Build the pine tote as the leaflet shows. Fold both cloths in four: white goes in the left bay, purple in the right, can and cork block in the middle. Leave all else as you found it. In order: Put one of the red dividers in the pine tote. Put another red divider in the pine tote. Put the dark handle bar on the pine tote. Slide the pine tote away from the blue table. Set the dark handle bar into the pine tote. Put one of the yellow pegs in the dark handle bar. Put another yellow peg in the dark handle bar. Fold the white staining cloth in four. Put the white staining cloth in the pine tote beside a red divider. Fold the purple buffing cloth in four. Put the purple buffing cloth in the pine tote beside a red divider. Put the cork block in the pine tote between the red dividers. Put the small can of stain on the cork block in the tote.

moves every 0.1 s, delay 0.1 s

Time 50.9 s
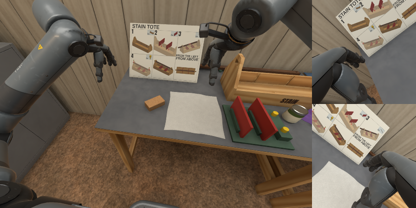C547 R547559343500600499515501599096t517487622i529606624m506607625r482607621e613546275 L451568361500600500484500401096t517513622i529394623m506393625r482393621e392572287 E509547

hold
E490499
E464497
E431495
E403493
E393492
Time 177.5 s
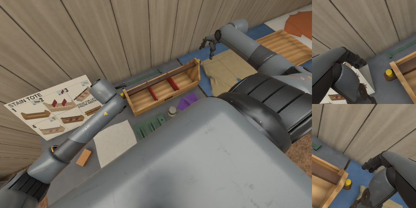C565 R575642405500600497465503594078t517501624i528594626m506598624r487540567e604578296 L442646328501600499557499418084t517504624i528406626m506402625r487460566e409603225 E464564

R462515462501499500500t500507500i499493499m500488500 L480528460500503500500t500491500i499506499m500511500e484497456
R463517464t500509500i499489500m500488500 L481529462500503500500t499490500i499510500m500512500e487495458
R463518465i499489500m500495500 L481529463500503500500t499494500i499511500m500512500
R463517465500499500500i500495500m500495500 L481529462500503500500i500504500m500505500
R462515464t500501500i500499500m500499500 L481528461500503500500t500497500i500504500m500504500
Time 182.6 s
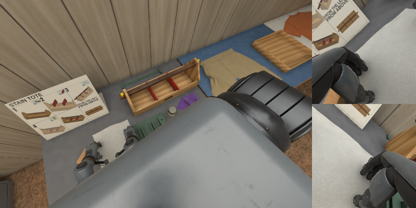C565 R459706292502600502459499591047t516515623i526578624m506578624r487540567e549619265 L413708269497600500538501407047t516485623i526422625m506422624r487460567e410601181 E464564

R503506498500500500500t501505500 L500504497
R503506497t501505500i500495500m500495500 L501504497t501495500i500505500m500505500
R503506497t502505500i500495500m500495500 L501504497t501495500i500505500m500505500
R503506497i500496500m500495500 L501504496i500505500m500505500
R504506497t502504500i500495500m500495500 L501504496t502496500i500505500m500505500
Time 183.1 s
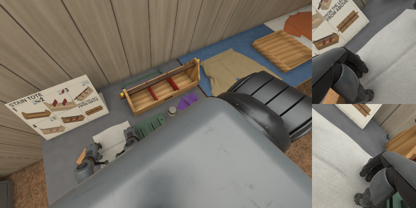C565 R459706291501600502459499591035t515520623i526573625m506570624r487540567e550619265 L414708268497600500538501408035t515481623i526428625m506430624r487460567e411601180 E464564

R504506497m500495500 L501504496t501496500i500505500m500505500
R503506497t501503500i500495500m500495500 L501504496t501496500i500505500m500505500
R503506497t501503501i500495500m500495500 L501504496t501496500i499505500m500505500
R503506497t501503501i500495500m500495500 L501504496t501496500i499505500m500505500
R504506496t501503501i500495500m500495500 L501504495t501496500i499506500m500505500
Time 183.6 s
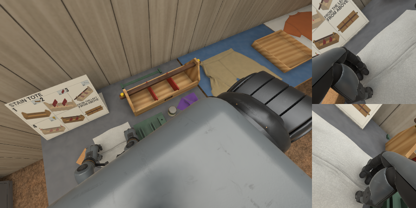C565 R460706289501600502459498591024t515525623i526569625m506562624r487540567e550619264 L414708267497600500538501407023t516476623i525434625m506437625r487460567e412601178 E464564

Rt501504500i499495500m500495500 L501504495t501496500i499506500m500505500
R504506497t501504500i499494500m500495500 L501504495t501496501i499506500m500505500
R504506496t501504500i499494500m500495500 L501503495t501496501i499506500m500505500
R504506496t501504500i500499499m500495500 L501503495t501495500i499507499m500506499
R504505496t501504500m500495500 L501503496t500494500i499507500m500506500
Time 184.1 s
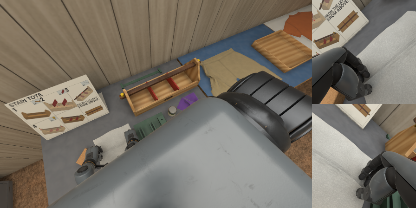C565 R460706288501600502459498591011t516531623i525563625m506554625r487540567e551619263 L415708265497600501538502408009t516469624i524442625m506445625r487460567e412600177 E464564

R504505496t501504500m500495500 L501502496t500494500i499507500m500505500
R503504497t501503500i500501500m500494499 L501502495t500494500i499508499m500505500
R503502498t501504500m500499499 L500501496t500493499m500505499e497498500
R503501499t501505500i500501500 L500498498t500496499m500502499
R501497500 L499495500t502483494i499511496m500508495r500500498
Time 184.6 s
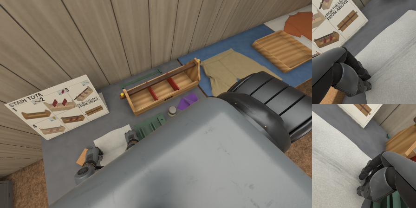C565 R461706286502600502459499591006t516535624i525565624m506552625r487540567e552619262 L416707264497600500538501407000t517464624i524448625m506451625r487460567e411599176 E464564

R500493500t500505500 L500492501t504470486i499517492m500514491r500500497
R499485499t500505500i500501501 L501484501t506461479i498522489m500518488r500500497
R499479499t500506500 L503479501r500500497
R500485499t500506500i500501500 L502485500r500500497
Rt500506499i500498499 Lr500500497
